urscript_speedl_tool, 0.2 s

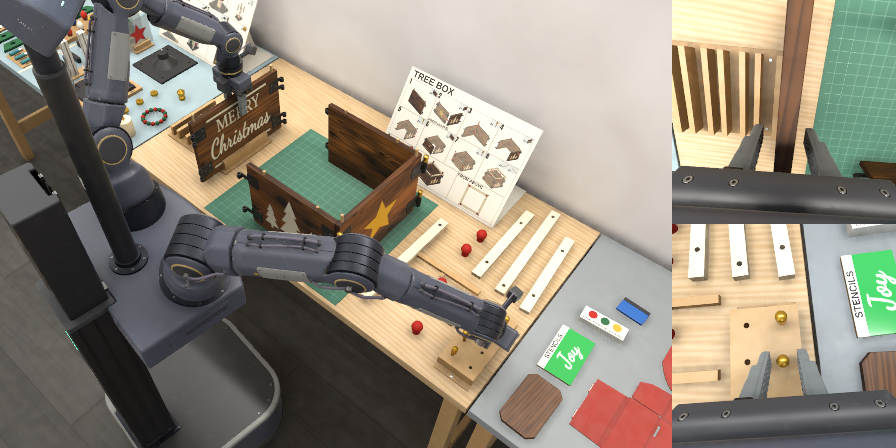R 382 1250 722, 33 87 38, 76 0 -66, 30. L -277 1127 1386, 0 100 0, 76 0 -65, 46. Base. Camera 1313, 1 77 64, 100 -1 0

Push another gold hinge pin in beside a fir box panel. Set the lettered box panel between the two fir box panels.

speedl(in_tool([0.000, 0.000, 0.000, 0.00, 0.00, 0.00]), a=5) # right
rq_move(255) # right
speedl(in_tool([0.005, -0.001, -0.002, 0.01, -0.01, 0.00]), a=5) # left
rq_move(241) # left
set_base([0.000, 0.000, 0.00])
